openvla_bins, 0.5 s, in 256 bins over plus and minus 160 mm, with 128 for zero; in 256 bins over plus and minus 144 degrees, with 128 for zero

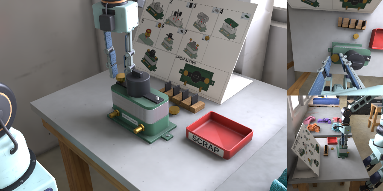R -61 -67 849, 4 86 51, 89 20 -41, 35. Camera 513, -5 -86 -51

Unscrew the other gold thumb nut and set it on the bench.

128 128 128 130 174 156 64
